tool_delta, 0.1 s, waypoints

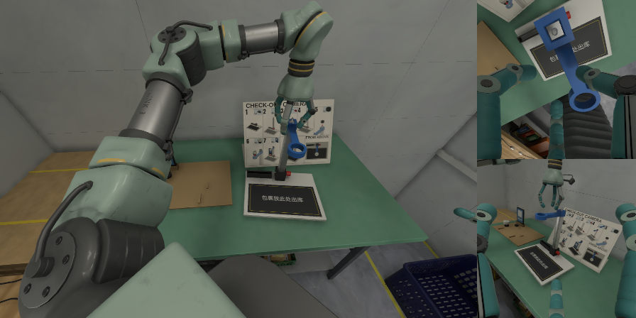R 465 251 187, -70 -9 71, 64 35 68, 142, tips 0 -82 147, 71 41 147, -71 41 147. L 152 281 478, 0 100 4, 100 -1 3, 54, tips 0 35 147, 31 -18 146, -31 -17 147. Base. Head 41 41. Camera 597, 0 66 75, 100 0 0

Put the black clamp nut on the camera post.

R500500500499498500500t500500500m500500500 L514414504489520446501t500500500i500500500m500500500 B500500500 E500500
